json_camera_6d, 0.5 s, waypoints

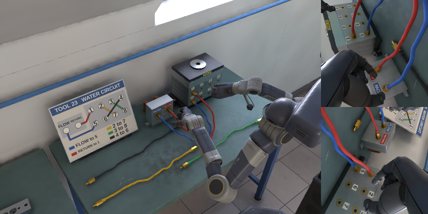R 302 -74 1666, -16 -10 98, -95 27 -13, 19, tips 15 23 124, 15 71 126, 6 43 74, -10 41 66, -22 39 59. L 75 68 1567, -70 15 70, -59 45 -68, 19, tips 15 -23 124, 15 -70 125, 6 -44 74, -10 -40 66, -22 -39 60. Base. Camera 1220, 0 -75 -67
{"right": {"position": [0.302, -0.074, 1.666], "rotation": [0.252, 0.958, 0.137, -0.954, 0.270, -0.131], "gripper": 0.019, "thumb": [0.015, 0.023, 0.124], "index": [0.015, 0.071, 0.126], "middle": [0.006, 0.043, 0.074], "ring": [-0.010, 0.041, 0.066], "little": [-0.022, 0.039, 0.059]}, "left": {"position": [0.075, 0.068, 1.567], "rotation": [0.416, 0.882, 0.223, -0.586, 0.447, -0.676], "gripper": 0.019, "thumb": [0.015, -0.023, 0.124], "index": [0.015, -0.070, 0.125], "middle": [0.006, -0.044, 0.074], "ring": [-0.010, -0.040, 0.066], "little": [-0.022, -0.039, 0.060]}, "base": [0.000, 0.000, 0.000]}

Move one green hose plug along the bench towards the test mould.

{"right": {"position": [0.417, -0.042, 1.660], "rotation": [-0.077, 0.992, 0.100, -0.951, -0.103, 0.292], "gripper": 0.019, "thumb": [0.015, 0.022, 0.124], "index": [0.015, 0.070, 0.125], "middle": [0.007, 0.043, 0.074], "ring": [-0.010, 0.041, 0.066], "little": [-0.021, 0.039, 0.059]}, "left": {"position": [0.099, 0.131, 1.509], "rotation": [0.577, 0.689, 0.439, -0.057, 0.570, -0.820], "gripper": 0.019, "thumb": [0.015, -0.023, 0.124], "index": [0.015, -0.071, 0.125], "middle": [0.006, -0.043, 0.074], "ring": [-0.010, -0.040, 0.066], "little": [-0.021, -0.039, 0.060]}, "base": [0.000, 0.000, 0.000]}
